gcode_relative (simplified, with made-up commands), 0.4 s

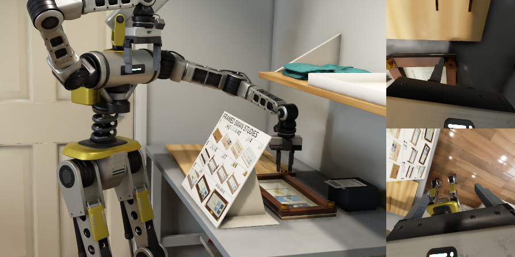R 303 -157 435, 0 0 -100, 0 -100 0, 110. L 506 387 50, 0 0 -100, 79 62 0, 31. Base. Camera 1465 -1404 600, -60 77 -20, 79 62 3

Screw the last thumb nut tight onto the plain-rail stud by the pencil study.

T2 G91 G1 X-0.3 Y0.0 Z-0.3 A0.0 B0.1 C-45.3 S12.5
